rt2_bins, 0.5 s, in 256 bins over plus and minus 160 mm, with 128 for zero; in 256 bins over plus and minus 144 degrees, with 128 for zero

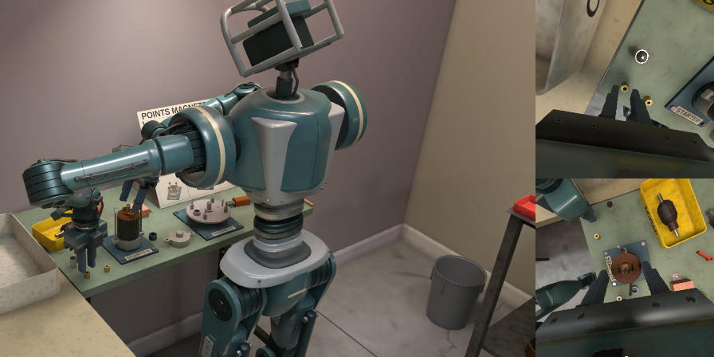R 389 193 969, 1 36 -93, 100 -1 0, 59. L 317 359 861, 1 0 -100, 32 -95 0, 22. Base. Camera -1000 974 1891, 65 -61 -46, -64 -76 11

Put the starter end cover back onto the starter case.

0 113 92 133 127 128 115 118 128 128 128 128 128 128 205 128 128 128
